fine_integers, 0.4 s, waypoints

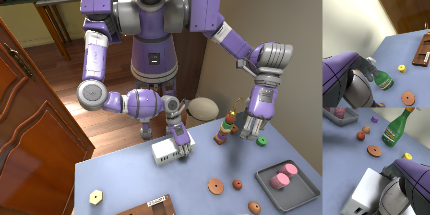R 361 108 61, -7 7 -100, 95 32 -4, 74, tips 15 2 124, 21 91 125, 4 92 126, -12 92 122. L 446 278 310, 13 -5 -99, -92 38 -14, 63, tips 15 -8 124, 24 -85 125, 6 -85 125, -10 -40 66. Base. Camera 717 -2 747, -65 3 -76, 7 100 -2
36111,10831,6099,-17844,-24693,-256,7443,1535,188,12398,2110,9108,12532,410,9153,12581,-1245,9158,12168,44586,27757,31014,-17036,25397,-1719,6252,1468,-767,12449,2422,-8520,12534,582,-8518,12523,-995,-4012,6555,0,0,0

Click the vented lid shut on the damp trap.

37632,6292,6184,-18010,-24730,1657,8397,1531,-281,12337,2113,9667,12537,413,9591,12575,-1242,9636,12160,44580,27662,30981,-17037,25398,-1715,6301,1474,-777,12451,2420,-8539,12534,579,-8536,12526,-996,-4012,6478,-18,-16,0
